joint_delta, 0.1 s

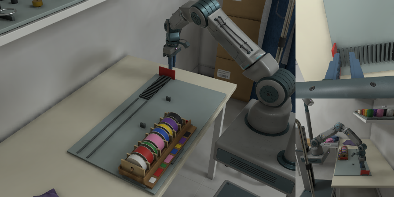R joints 4 53 -28 77 27 57 -40, 638 -209 111, -1 0 -100, -6 100 1, 17. Torso joints 511. Base. Camera -146 1001 897, 51 -65 -57, -79 -61 -2

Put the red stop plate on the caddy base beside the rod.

R528536509433491522482500
